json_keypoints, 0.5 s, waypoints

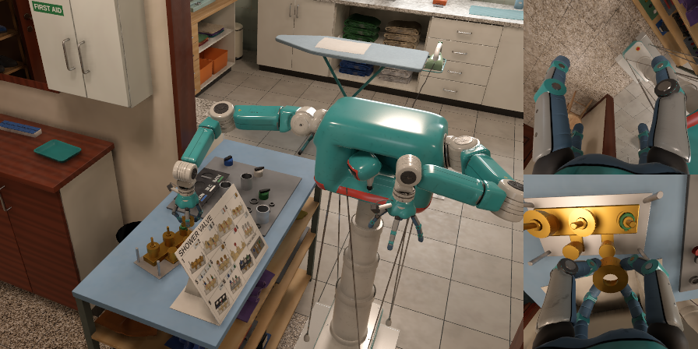R 355 -601 150, 0 -1 -100, -50 87 -1, 38, tips 0 -26 123, 25 0 123, 0 25 123, -26 0 123. L 396 141 390, 0 0 -100, 0 -100 0, 126, tips 0 73 123, 73 0 123, 0 -73 123, -73 0 123. Base. Camera 1620 228 1348, -77 -33 -55, -40 91 2
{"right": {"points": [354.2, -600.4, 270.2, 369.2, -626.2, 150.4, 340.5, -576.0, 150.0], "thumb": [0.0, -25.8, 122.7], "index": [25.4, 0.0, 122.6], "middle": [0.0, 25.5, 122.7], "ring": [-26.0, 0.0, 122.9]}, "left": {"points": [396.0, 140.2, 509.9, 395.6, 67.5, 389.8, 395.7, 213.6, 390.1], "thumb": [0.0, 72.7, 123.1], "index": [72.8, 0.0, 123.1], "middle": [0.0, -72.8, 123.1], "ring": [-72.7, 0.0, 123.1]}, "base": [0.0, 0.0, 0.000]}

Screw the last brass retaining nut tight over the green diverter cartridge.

{"right": {"points": [309.0, -652.4, 271.7, 327.1, -665.6, 151.8, 291.6, -640.8, 151.6], "thumb": [0.0, -3.1, 111.7], "index": [-5.4, 0.0, 105.6], "middle": [0.0, -6.4, 105.7], "ring": [5.9, 0.0, 105.0]}, "left": {"points": [395.8, 140.3, 510.0, 395.4, 67.5, 389.8, 395.6, 213.6, 390.1], "ring": [-72.8, 0.0, 123.1]}}
